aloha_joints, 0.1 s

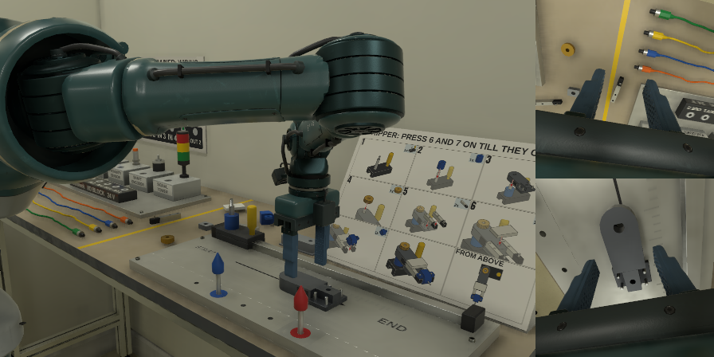R joints 100 59 -117 113 -92 71 -36, 407 -270 54, -1 0 -100, 100 -2 -1, 64. L joints 98 67 -88 125 97 -96 58, 364 266 185, 1 0 -100, 0 100 0, 46. Torso joints 403. Base. Camera -199 -776 388, 69 68 -23, 70 -71 0
[1.705, 1.172, -1.528, 2.174, 1.700, -1.677, 1.013, 0.42, 1.745, 1.029, -2.041, 1.971, -1.601, 1.246, -0.631, 0.58, 0.403, 0.000, 0.000, 0.000]

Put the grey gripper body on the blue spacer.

[1.701, 1.183, -1.529, 2.176, 1.697, -1.679, 1.002, 0.42, 1.745, 1.029, -2.041, 1.972, -1.601, 1.247, -0.630, 0.58, 0.403, 0.000, 0.000, 0.000]
